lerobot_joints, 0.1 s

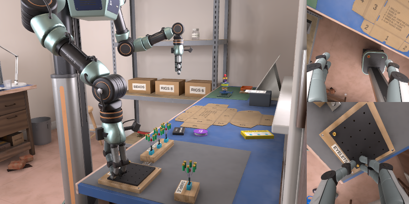R joints -29 53 71 65 -52 33, 219 -600 34, 0 0 -100, 61 -80 -1, 8, tips 0 -13 146, 12 12 147, -12 12 147. L joints 3 18 109 19 -111 96, 420 313 209, 0 0 -100, 0 -100 0, 126, tips 0 75 145, 12 -74 147, -12 -74 147. Torso joints 830. Base. Camera 383 -1301 389, -7 97 -22, 100 6 -3
{"right_j1.pos": -28.7, "right_j2.pos": 53.4, "right_j3.pos": 70.8, "right_j4.pos": 64.7, "right_j5.pos": -51.6, "right_j6.pos": 32.9, "right_grip.pos": 6, "right_thumb_x.pos": 0.0, "right_thumb_y.pos": -13.0, "right_thumb_z.pos": 145.7, "right_index_x.pos": 11.5, "right_index_y.pos": 11.6, "right_index_z.pos": 146.7, "right_middle_x.pos": -11.5, "right_middle_y.pos": 12.3, "right_middle_z.pos": 146.8, "left_j1.pos": 3.0, "left_j2.pos": 18.0, "left_j3.pos": 109.4, "left_j4.pos": 19.4, "left_j5.pos": -111.4, "left_j6.pos": 96.3, "left_grip.pos": 100, "left_thumb_x.pos": 0.0, "left_thumb_y.pos": 75.1, "left_thumb_z.pos": 145.4, "left_index_x.pos": 11.5, "left_index_y.pos": -74.1, "left_index_z.pos": 146.5, "left_middle_x.pos": -11.5, "left_middle_y.pos": -74.1, "left_middle_z.pos": 146.5, "t1.pos": 830.4, "forward.pos": 0.0, "left.pos": 0.0, "turn_left.pos": 0.0}

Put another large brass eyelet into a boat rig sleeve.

{"right_j1.pos": -28.5, "right_j2.pos": 53.1, "right_j3.pos": 70.5, "right_j4.pos": 64.5, "right_j5.pos": -51.6, "right_j6.pos": 32.6, "right_grip.pos": 0, "right_thumb_x.pos": 0.0, "right_thumb_y.pos": -8.1, "right_thumb_z.pos": 145.7, "right_index_x.pos": 11.5, "right_index_y.pos": 6.7, "right_index_z.pos": 146.7, "right_middle_x.pos": -11.5, "right_middle_y.pos": 7.3, "right_middle_z.pos": 146.8, "left_j1.pos": 3.1, "left_j2.pos": 17.9, "left_j3.pos": 109.4, "left_j4.pos": 19.2, "left_j5.pos": -111.5, "left_j6.pos": 96.3, "left_grip.pos": 100, "left_thumb_x.pos": 0.0, "left_thumb_y.pos": 75.1, "left_thumb_z.pos": 145.4, "left_index_x.pos": 11.5, "left_index_y.pos": -74.1, "left_index_z.pos": 146.5, "left_middle_x.pos": -11.5, "left_middle_y.pos": -74.1, "left_middle_z.pos": 146.5, "t1.pos": 830.1, "forward.pos": 0.1, "left.pos": 0.0, "turn_left.pos": 0.0}
